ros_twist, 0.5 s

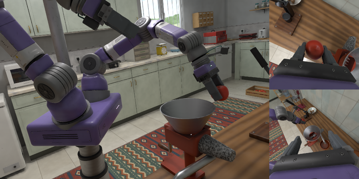R 342 -265 513, 75 20 -63, 29 -96 3, 94. L 601 -57 255, 43 -24 -87, -48 -88 0, 55. Camera 447 -776 504, -21 94 -27, 97 18 -13

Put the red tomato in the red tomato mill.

right_twist: {linear: {x: 0.000, y: 0.000, z: 0.000}, angular: {x: 0.00, y: 0.00, z: 0.00}}
right_gripper: {position: 0.094}
left_twist: {linear: {x: -0.118, y: -0.122, z: 0.136}, angular: {x: 0.03, y: 0.06, z: -0.21}}
left_gripper: {position: 0.050}
